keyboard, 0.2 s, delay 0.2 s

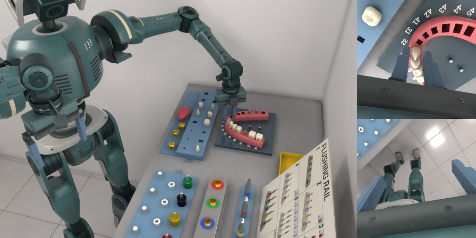R -295 553 605, 0 100 0, -67 0 -75, 110. L 180 845 1096, 1 100 0, 98 -1 20, 22. Base. Camera 923, -2 62 79, 100 3 0

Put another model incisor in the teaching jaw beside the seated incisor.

L> a19 f1 w43 e10 z4
